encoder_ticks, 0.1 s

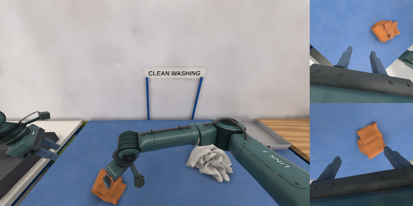R joints 77 3 -92 103 66 -75 -132, 344 135 926, 13 29 -95, -82 57 6, 110. L joints 87 94 -88 113 105 -73 -37, 377 396 1001, 19 -32 -93, -81 -59 4, 46. Torso joints 421. Base. Head 0 30. Camera 120 0 1373, 87 0 -50, 0 -100 0
2929,2080,996,3224,2798,1199,544,110,3040,3120,1050,3332,3241,1217,1627,46,421,0,0,2048,2048,2390

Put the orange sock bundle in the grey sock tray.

2921,1991,974,3133,2773,1241,460,110,3041,3144,1054,3298,3278,1213,1517,46,421,0,0,2048,2047,2392
